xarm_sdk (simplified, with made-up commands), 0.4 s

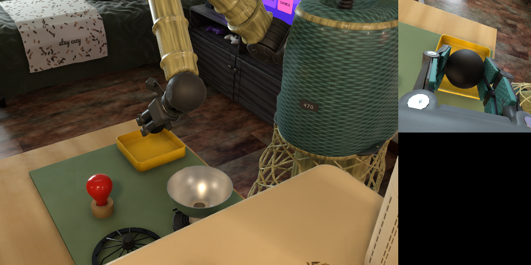R 606 -257 133, -24 -67 -70, -94 33 1, 56. Camera 1309 424 731, -67 -51 -54, -61 79 1
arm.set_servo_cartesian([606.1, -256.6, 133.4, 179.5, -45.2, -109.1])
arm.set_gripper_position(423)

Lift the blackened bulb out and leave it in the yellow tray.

arm.set_servo_cartesian([597.5, -276.7, 101.2, 179.5, -45.2, -109.0])
arm.set_gripper_position(404)
